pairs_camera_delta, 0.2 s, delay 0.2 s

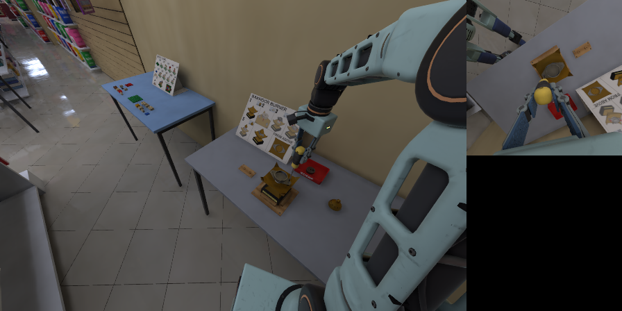R 249 -3 607, 0 70 71, -50 -62 61, 30. Base. Camera 750, 0 -70 -72

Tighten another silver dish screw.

position x=-1 y=+0 z=+0 rotation rx=+0.1 ry=-38.9 rz=-39.4 grip=-9
